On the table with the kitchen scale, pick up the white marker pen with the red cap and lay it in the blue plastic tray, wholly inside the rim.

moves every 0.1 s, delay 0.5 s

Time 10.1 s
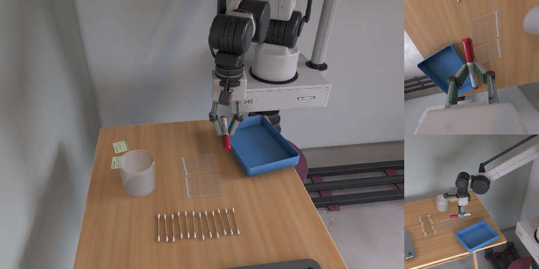C537 R519621419499600499400499495016e560491513

R513540511501493500500
R506535504
R502525501
R500516500
R500508500
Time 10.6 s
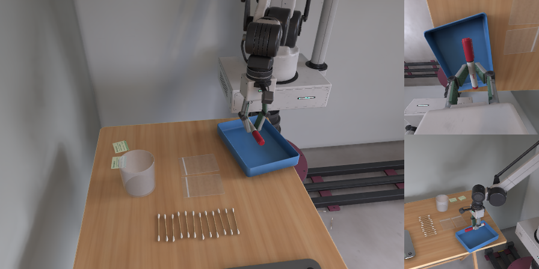C537 R540633436500600499404499472016e566489519

hold
hold
hold
R500500500500500500523
hold
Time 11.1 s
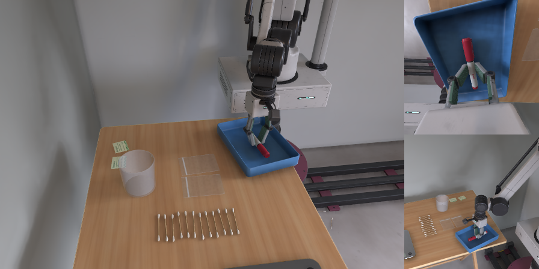C537 R543645438500600500406500467016e563492508

hold
hold
hold
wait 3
R500499500
R500491500
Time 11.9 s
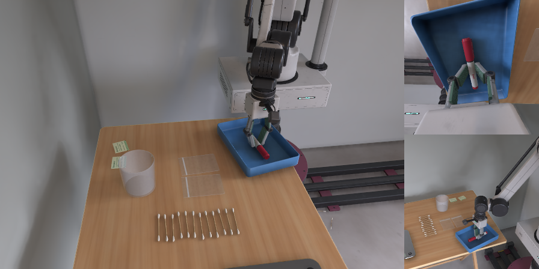C537 R543646438500600500406500467020e563492508

R500481500
R500468500
R500458500
R500452500
R500451500
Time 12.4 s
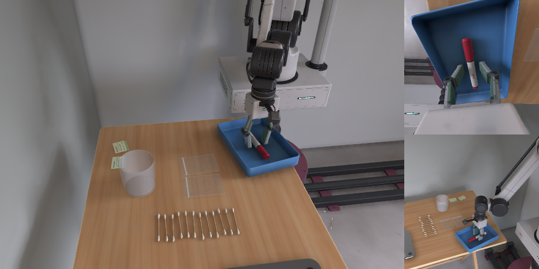C537 R542645438500600500406500467040e563492509

R500457500
R500466500
R500479500
hold
hold
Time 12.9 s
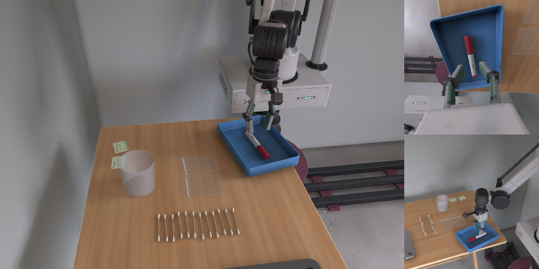C537 R542629438500600500406500467039e568487526

hold
hold
hold
hold
hold
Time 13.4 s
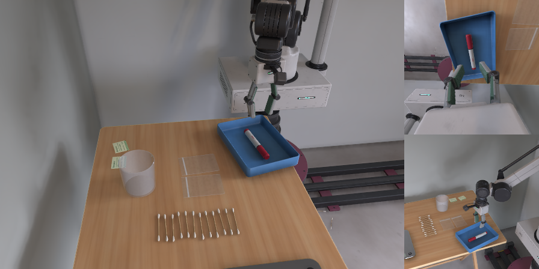C537 R542620438500600500406500467039e570486534

hold
hold
hold
hold
hold
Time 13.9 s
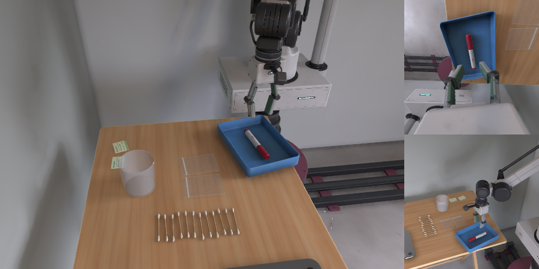C537 R542620438500600500406500467039e570486534

hold
hold
hold
hold
hold
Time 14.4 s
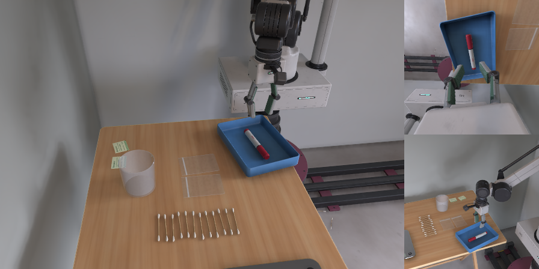C537 R542620438500600500406500467039e570486534

done
